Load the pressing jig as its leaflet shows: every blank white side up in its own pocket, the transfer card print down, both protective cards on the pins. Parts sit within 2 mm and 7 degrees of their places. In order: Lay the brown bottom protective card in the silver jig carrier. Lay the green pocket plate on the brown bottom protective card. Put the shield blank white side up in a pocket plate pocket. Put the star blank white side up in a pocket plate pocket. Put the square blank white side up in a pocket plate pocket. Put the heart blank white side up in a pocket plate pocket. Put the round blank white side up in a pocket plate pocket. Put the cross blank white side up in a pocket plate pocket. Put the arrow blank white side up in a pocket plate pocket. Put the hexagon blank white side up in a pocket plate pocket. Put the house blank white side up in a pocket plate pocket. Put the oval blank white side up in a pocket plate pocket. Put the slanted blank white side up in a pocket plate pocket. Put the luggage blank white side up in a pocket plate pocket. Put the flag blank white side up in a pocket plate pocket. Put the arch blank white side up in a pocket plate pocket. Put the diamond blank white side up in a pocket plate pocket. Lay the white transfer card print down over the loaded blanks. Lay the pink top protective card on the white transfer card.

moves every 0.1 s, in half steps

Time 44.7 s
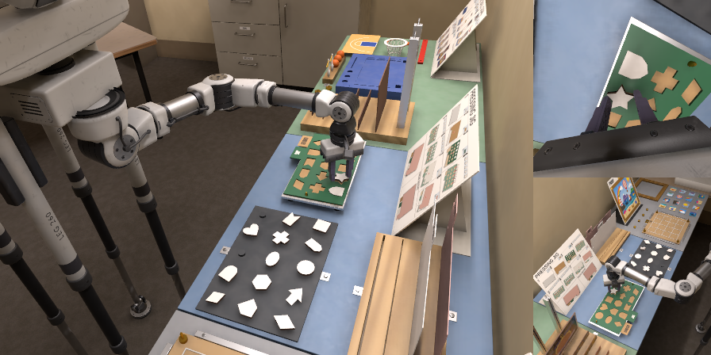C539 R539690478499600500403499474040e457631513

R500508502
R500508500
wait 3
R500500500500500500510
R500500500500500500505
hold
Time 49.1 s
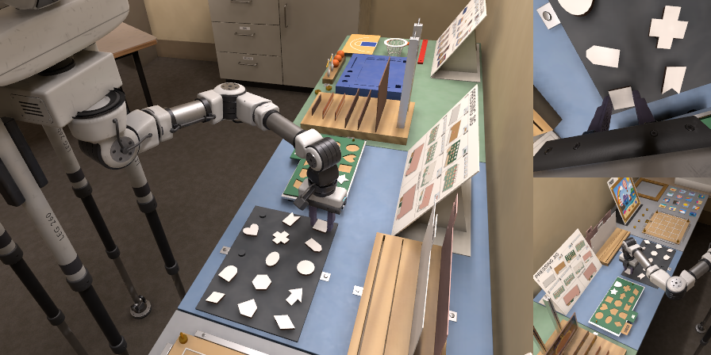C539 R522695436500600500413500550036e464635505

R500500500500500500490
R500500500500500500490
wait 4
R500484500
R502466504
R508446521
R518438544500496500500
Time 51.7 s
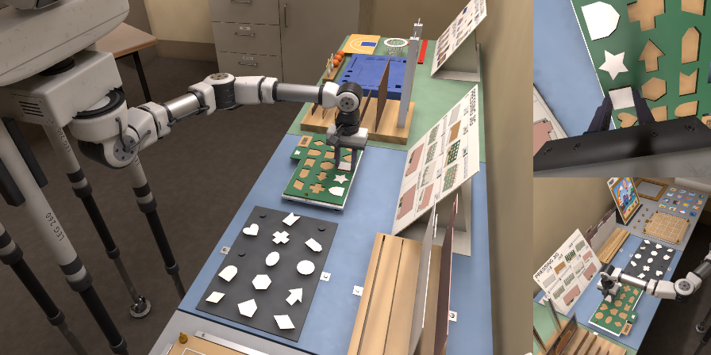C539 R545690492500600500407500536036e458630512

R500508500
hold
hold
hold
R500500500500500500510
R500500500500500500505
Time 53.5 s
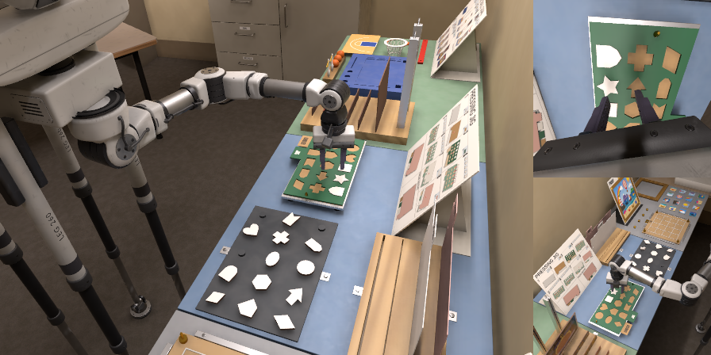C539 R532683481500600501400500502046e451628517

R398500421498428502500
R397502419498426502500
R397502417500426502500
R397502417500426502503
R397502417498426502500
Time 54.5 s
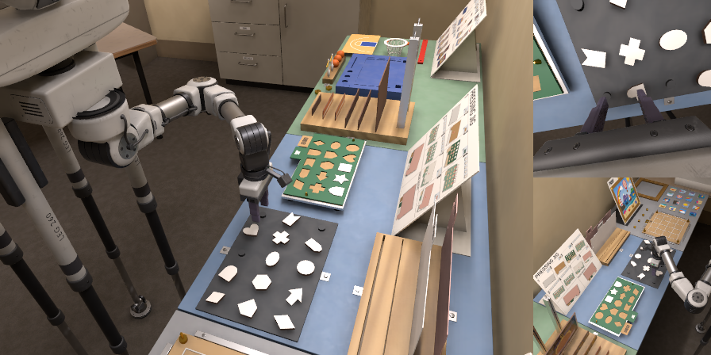C539 R480685440500600501470500405052e443636521

R455540462498466500500
R481538484
R496522498
R500508500500500502500
hold
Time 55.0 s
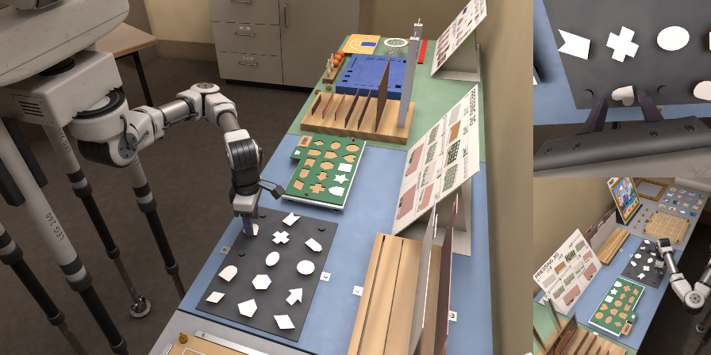C539 R476692436499600500480500402052e444640520

hold
R500510498
R500518498500500498500
R500518498
R500510500
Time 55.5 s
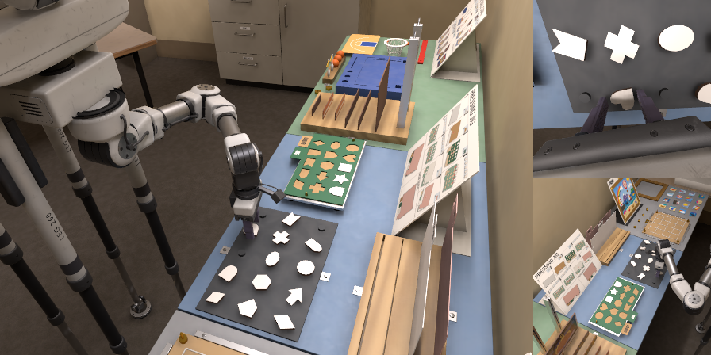C539 R476695436500600500480500402052e443642520

R500506502
hold
R500500500
R500500500500500500460
R500500500500500500460
R500500500500500500460
hold
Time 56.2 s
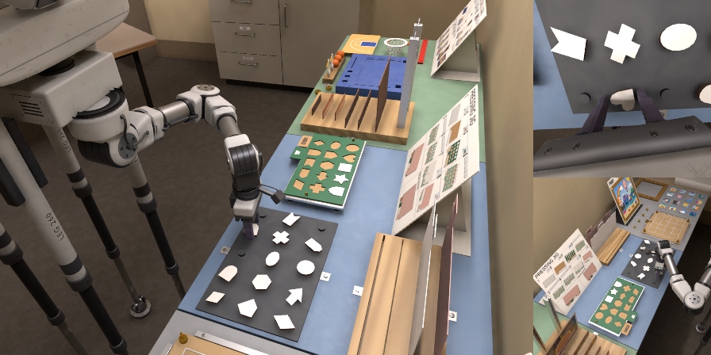C539 R476695436500600500480500402050e443642520

R500500500500500500460
R500500500500500500490
R500500500500500500490
R500500500500500500490
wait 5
R500486500
R502468502500502500500
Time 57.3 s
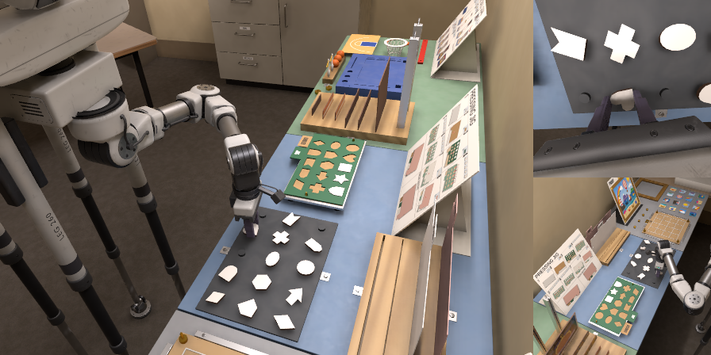C539 R476694436500600500480500402039e443641520

R511448509500512500500
R524438522500524500500e497470508
R547454542500546500500e485478513
R567480562500564502500
R578496571500574502500
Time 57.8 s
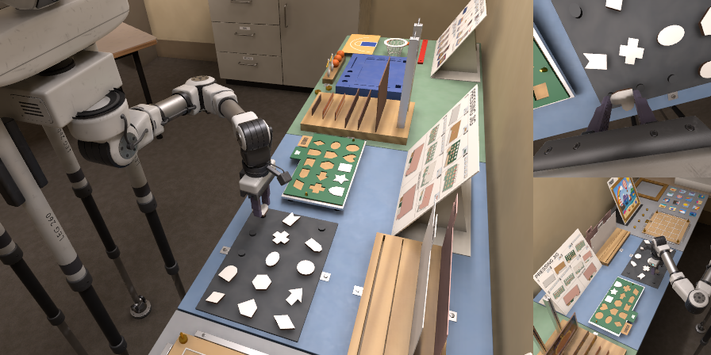C539 R485683444499600500450500413039e441635522

R580500571500576500500
R578500571500578498500
R578498571500578498500
R578498571500576498500
R578498571500576498500
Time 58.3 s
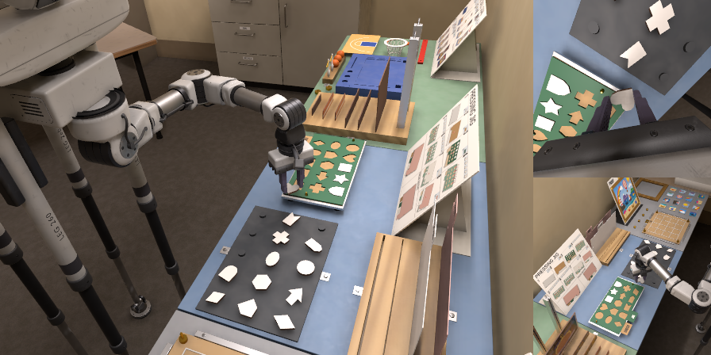C539 R506683463499600499406499465039e440631524

R578500571500576498500e515494493
R578500569500578498500e521494490
R578500569502578498500e527490486
R578498571502576498500e529488485
R578498569500576500500e536490479
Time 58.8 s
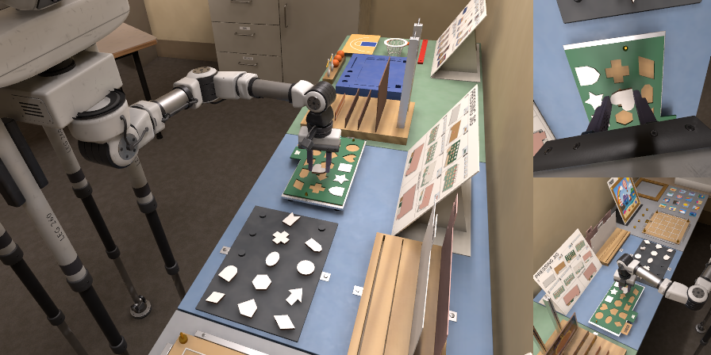C539 R526682482499600500406499533039e445629521

R578498569500578500500
R580500569500578498500
R578502567502576498500
R569514560502566498500
R556528549502554498500
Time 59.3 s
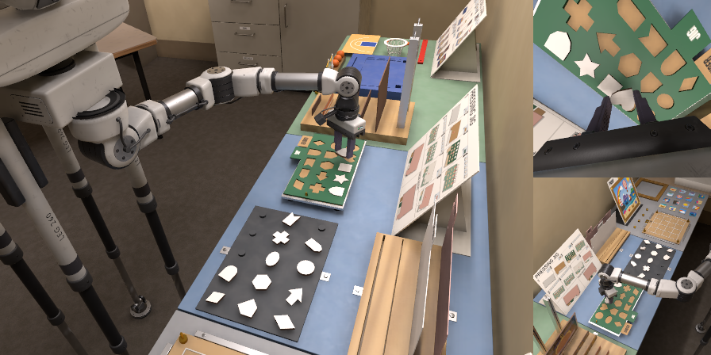C539 R546683500499600500446500584039e458626512

R536536529500534498500
R515534511
hold
R500508498502502500500
hold
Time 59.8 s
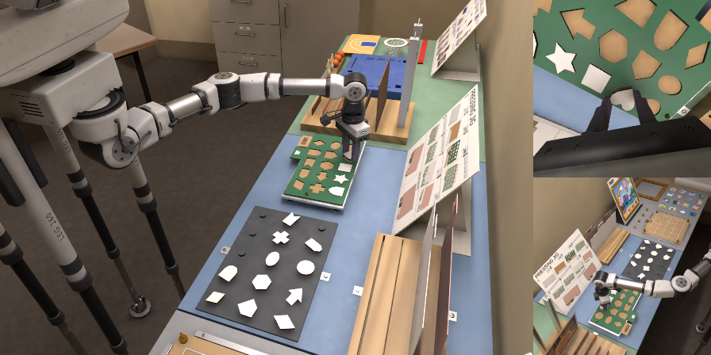C539 R551689504499600500460500592039e461629509

R500502500500500500500
hold
R498504500
R498508498
R500510500
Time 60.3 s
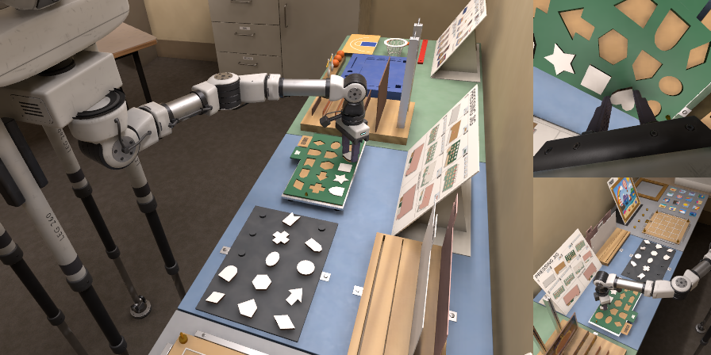C539 R551690504499600500460500592039e461629509

R500508500
R500504500
hold
hold
R500500500500500500510
R500500500500500500505
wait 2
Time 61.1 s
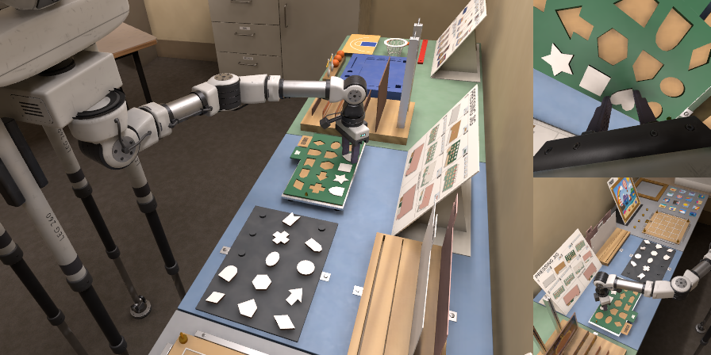C539 R551691504499600500460500592039e461630509

hold
hold
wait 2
R500484498
R497468492
R485460463500498500500
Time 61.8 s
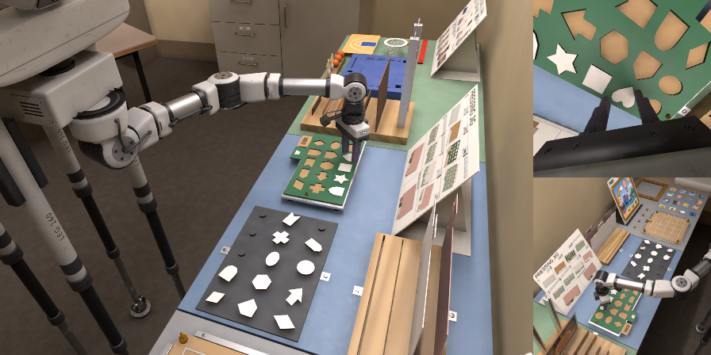C539 R551688503499600500460500592044e461628510

R470464427500496500503
R457476396500494500500
R448492377500492500500e487506511
R445500371500492502500e494516503
R445502369498492502504e506508495
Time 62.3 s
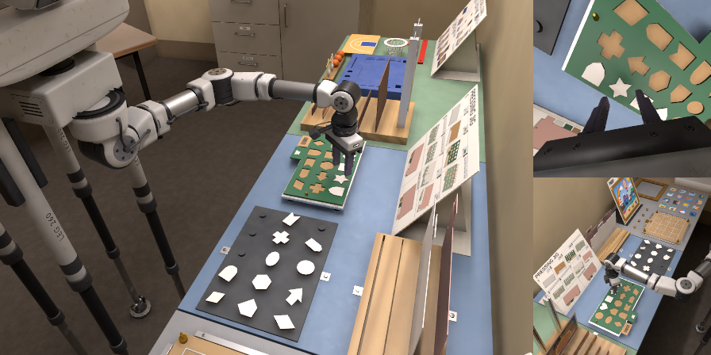C539 R539683477500600501455499589047e457627513

R447502369498492500500e513504489
R445502367500492500500e522508480
R445500367500492502500
R445500369498492502503
R445502371498492502500
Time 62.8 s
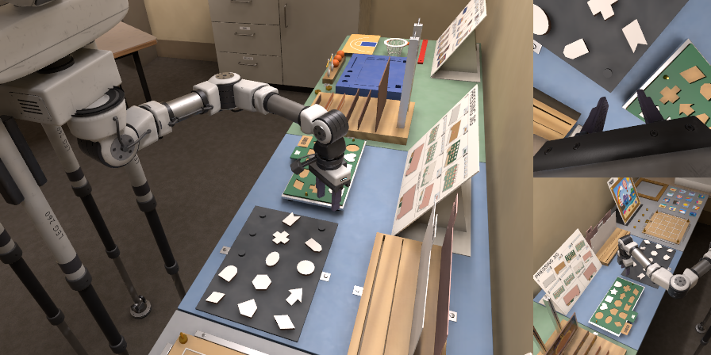C539 R525683442500600501448499586051e463629507

R445502369500494500500
R445502369500494500500
R447504373498492500500e550508436
R453516390498492500500e544516438
R461530412500496500503e535522443
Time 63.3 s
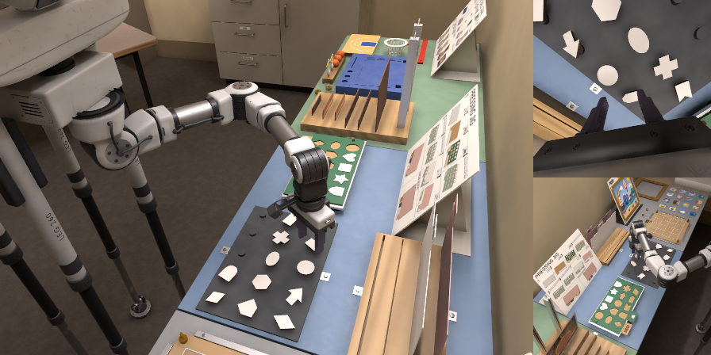C539 R512685410500600501443500582051e476630492

R478538450500498500500
R492536481
R500522496
R500508500
hold
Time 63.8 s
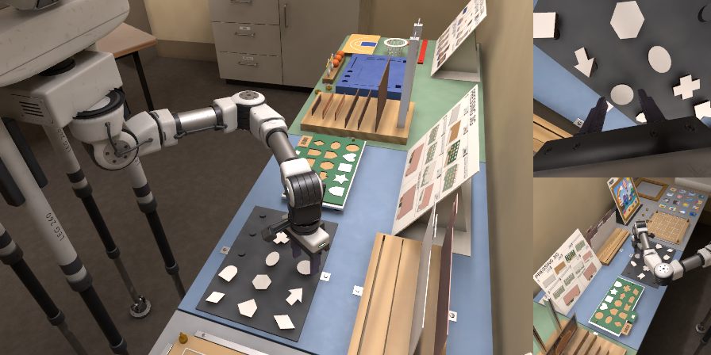C539 R509692403500600501442499581054e478634487

hold
hold
hold
R500510500500492502500
R500520498500486502500
R500520498500488500500
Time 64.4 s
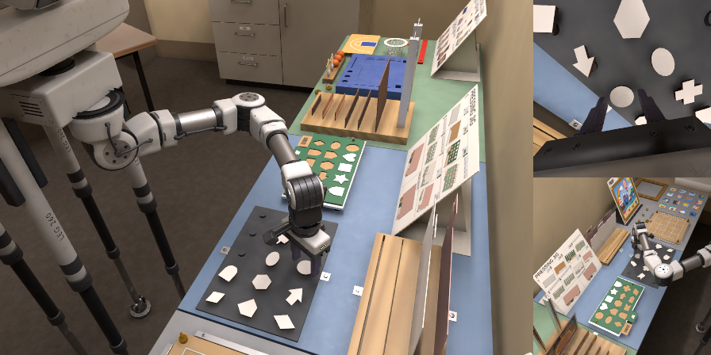C539 R509694403499600501437499578054e478635487

R500512500
hold
R500502500
R500500500500500500460
R500500500500500500460
R500500500500500500460
hold
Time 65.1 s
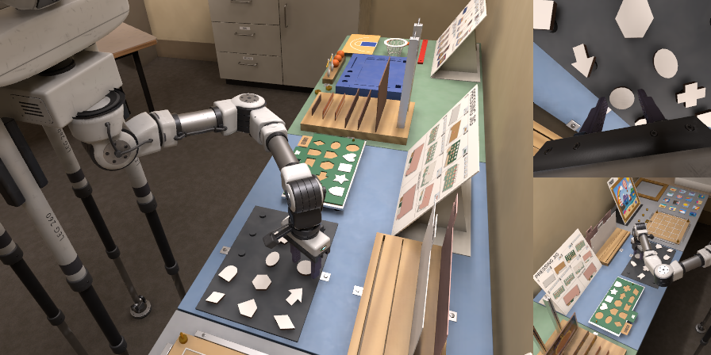C539 R509695403500600501436499577048e478636487

R500500500500500500460
R500500500500500500490
R500500500500500500490
R500500500500500500490
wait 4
R500486500
R500468502
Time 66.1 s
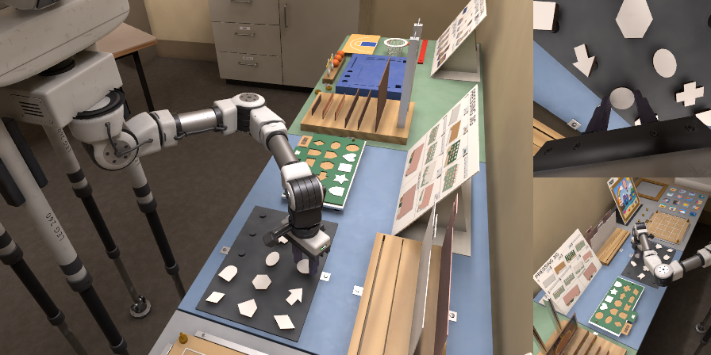C539 R509693403500600500436499577041e478635487

R507448515
R515438535
R530456573
R541480604e459496561
R550496621500498500500
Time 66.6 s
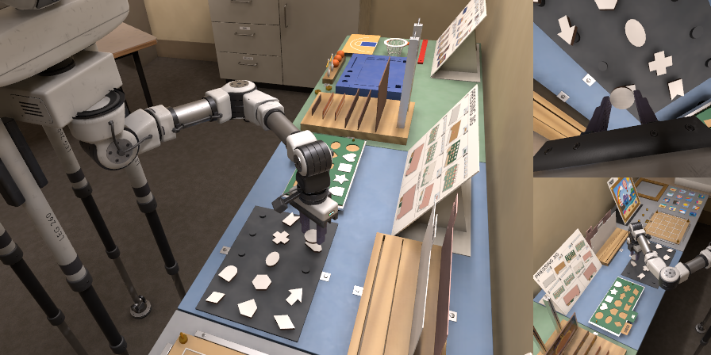C539 R516683420499600500436500577041e473629496

R550498623
R552498623
R552498623
R550500623502498500500
R550500623
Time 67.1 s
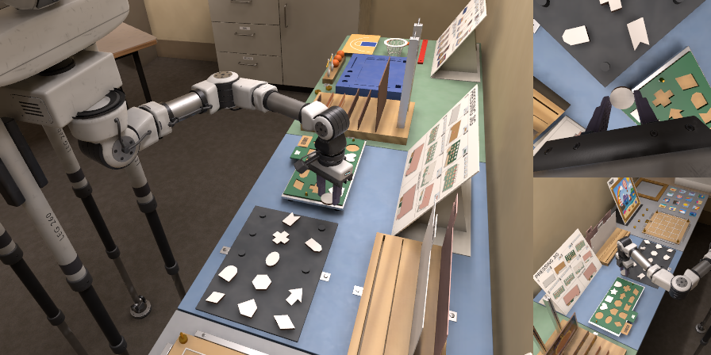C539 R529683452499600500435499576041e461628509

R550498623500498500500e476498522
R550498623e481502516
R550498623
R550498623
R550500623502498498500
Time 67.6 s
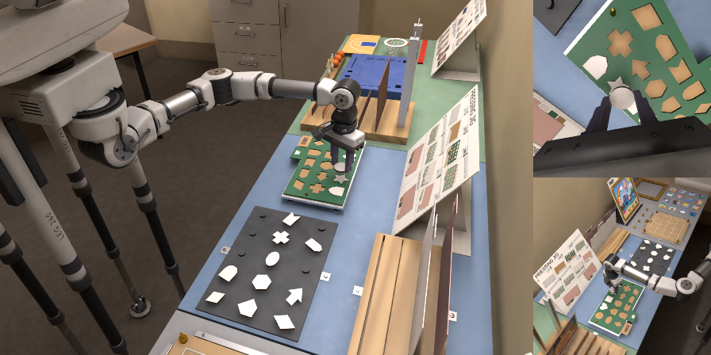C539 R542682485499600500434500575041e457627513

R552500621
R552500621
R550502617
R541514600502498500500
R533528577
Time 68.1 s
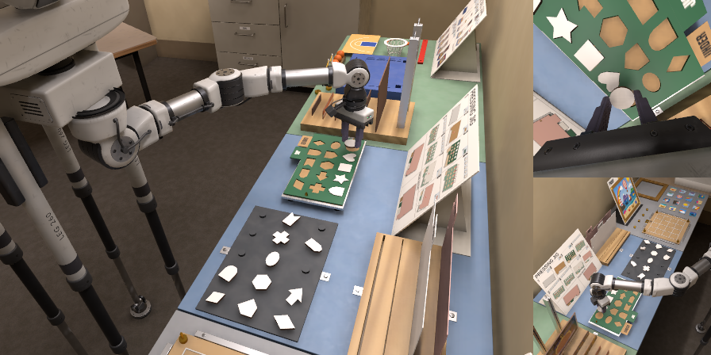C539 R554684514499600500433499574041e463625507

R520536544
R509534515
R502520500
hold
hold
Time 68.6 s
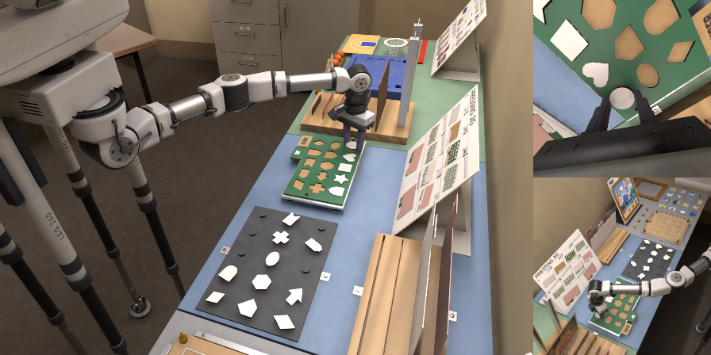C539 R555689518499600501433499574041e467628504

R500504500498498498500
R500508500
R500508500
R502508498500498500500
hold
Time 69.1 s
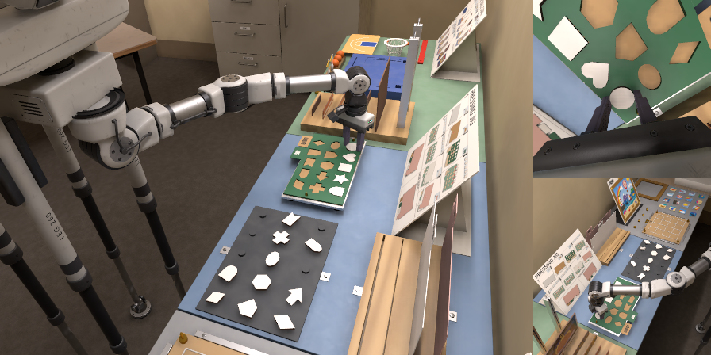C539 R555691518500600500432500573041e466629504

R500502500
hold
hold
hold
R500500500500500500510
R500500500500500500505
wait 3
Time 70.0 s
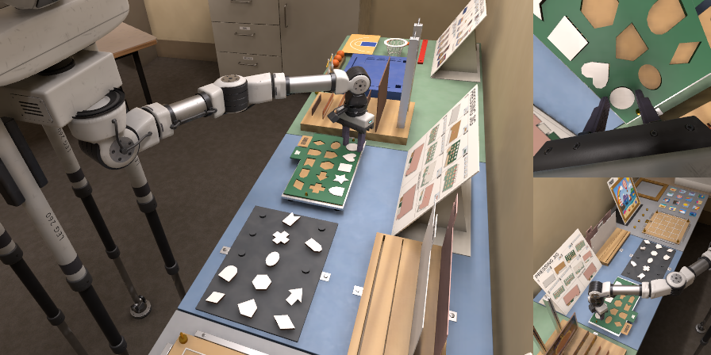C539 R555691518500600500432500573046e466629504

hold
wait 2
R500486498
R497470492500496500500
R477460464500482500500
R454462434500466500503
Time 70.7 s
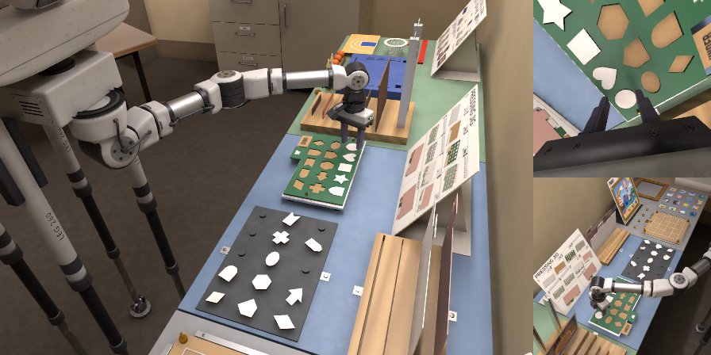C539 R552685513500600500426500567046e464627507

R436476408500454500500e437504555
R427490393500446500504
R422500385498442502500
R420500383498440502500
R420502383498440502500
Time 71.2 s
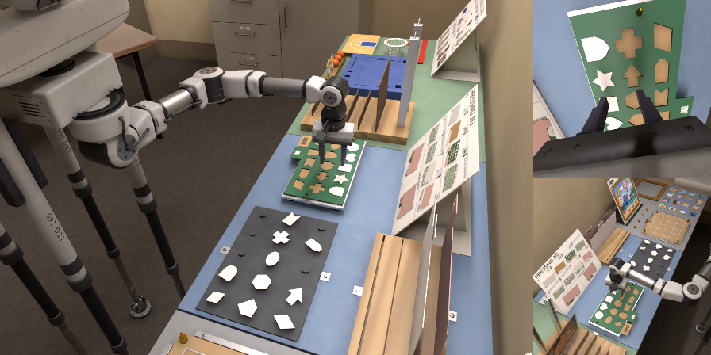C539 R533683485501600501403500523050e450628518

R422502383498442502503e487516507
R422502383498442502500e492520503
R420502383498442502500
R420502383498442502500
R420504383498442502503
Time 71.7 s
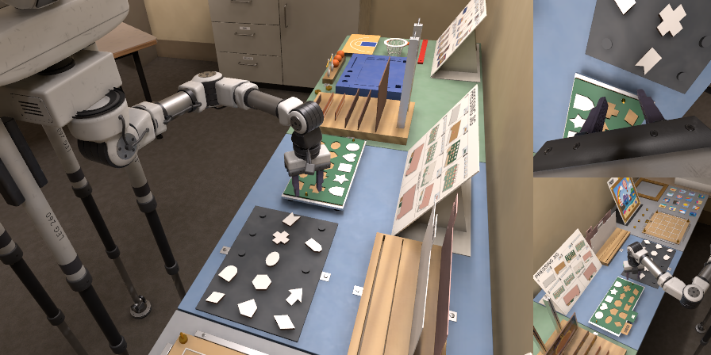C539 R512683455500600500404500472056e448631519

R422502381500442502500
R422504385500442502500e541516469
R431518398498448502500e539524467
R445532417498458502500e533528471
R466538449498476502500e520526478
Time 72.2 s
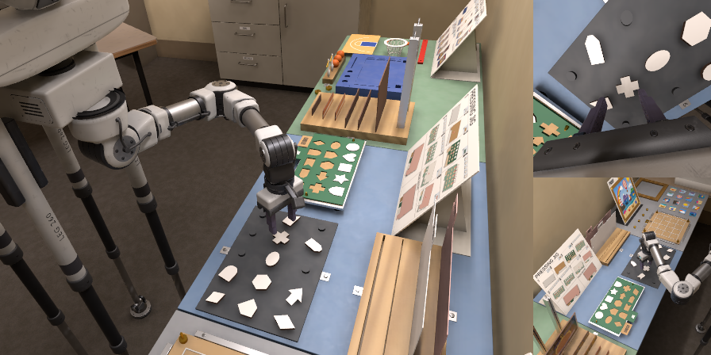C539 R495688429500600500426500433056e458636511

R486536479500490500500e505526492
R496524496e500514496
R500510500
hold
hold
R500508500
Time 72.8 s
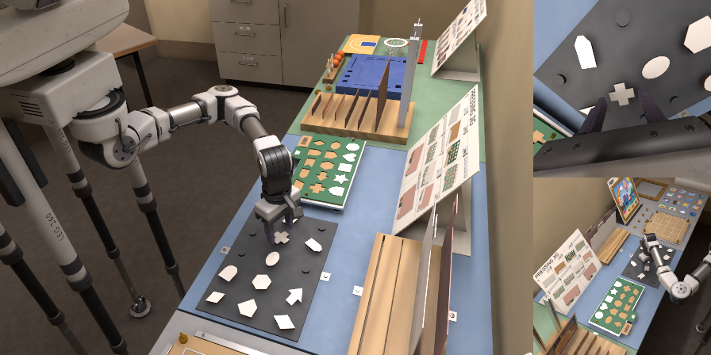C539 R494692428500600500427500431056e458639510

R502516500498502500500
R502518500
R500512500
R498506500
R500502500
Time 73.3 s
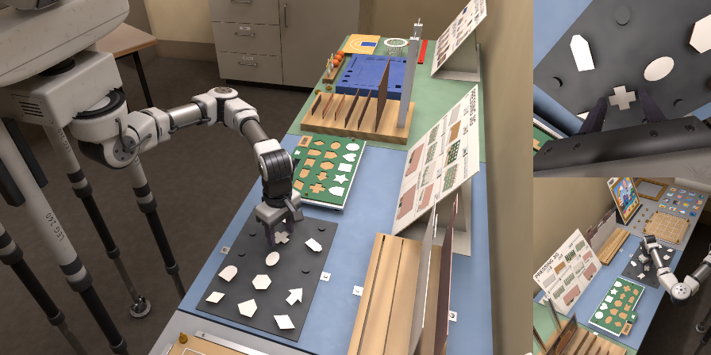C539 R494695428500600500427499432056e458640510

hold
R500500500500500500460
R500500500500500500460
R500500500500500500460
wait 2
R500500500500500500460
